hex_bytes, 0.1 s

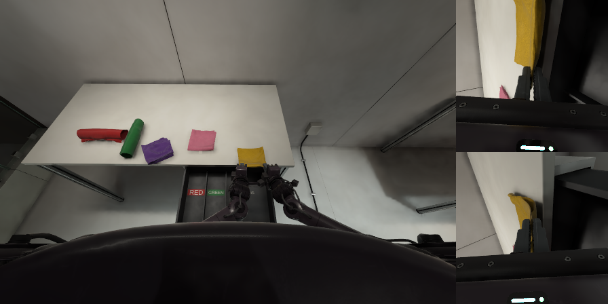R 189 722 361, -12 53 84, 0 84 -54, 4. L 71 721 362, 12 53 84, 0 84 -54, 5. Base. Head 0 58. Camera 1640, 0 85 53, 100 0 0

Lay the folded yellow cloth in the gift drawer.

7EA7B9795800800800F668037AC79C7E1805800F65800800800800800
